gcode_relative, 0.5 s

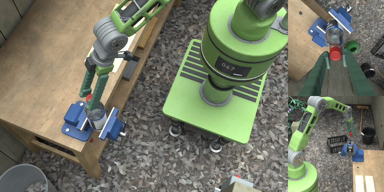R 625 -451 321, 27 -22 -94, 63 78 -1, 33. Camera 999 -104 1327, -41 -15 -90, -38 93 1

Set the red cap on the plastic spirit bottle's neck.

G91 G1 X-0.2 Y0.6 Z-5.7 A0.4 B0.1 C0.0 S0.4
